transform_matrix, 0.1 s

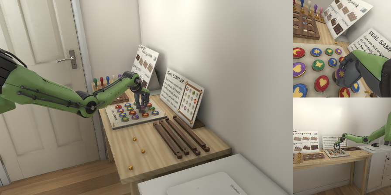R 717 -55 48, 0 0 -100, 97 23 0, 32, tips 14 21 125, 25 68 126, 6 69 125, -10 42 56. Base. Camera -55 -847 561, 66 64 -39, 67 -74 -7
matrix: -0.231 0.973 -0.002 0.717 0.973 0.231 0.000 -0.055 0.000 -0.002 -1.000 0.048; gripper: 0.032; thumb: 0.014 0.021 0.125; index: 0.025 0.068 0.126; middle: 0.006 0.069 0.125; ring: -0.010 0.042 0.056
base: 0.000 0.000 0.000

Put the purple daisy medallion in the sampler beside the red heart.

matrix: -0.230 0.973 -0.001 0.717 0.973 0.230 0.000 -0.055 0.000 -0.001 -1.000 0.048; gripper: 0.018; thumb: 0.016 0.038 0.121; index: 0.023 0.060 0.124; middle: 0.006 0.062 0.122; ring: -0.010 0.042 0.057
